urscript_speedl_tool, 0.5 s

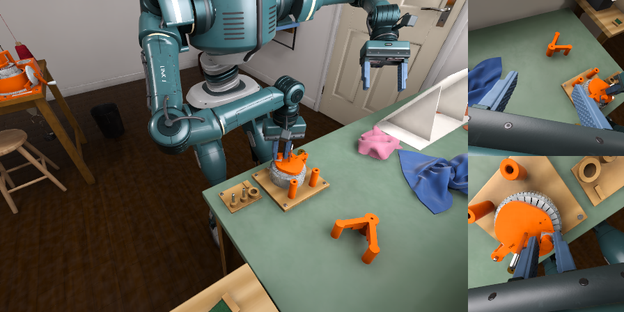R 126 468 543, -1 100 0, -100 -1 -8, 22. L 400 284 607, -12 64 -76, -99 -1 15, 79. Base. Camera 570, -2 65 76, 100 3 0

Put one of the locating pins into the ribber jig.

speedl(in_tool([0.000, 0.001, -0.063, 0.00, 0.00, 0.00]), a=5) # right
rq_move(206) # right
speedl(in_tool([0.000, 0.058, 0.042, -0.07, -0.03, 0.07]), a=5) # left
rq_move(88) # left
set_base([0.000, 0.000, 0.000])
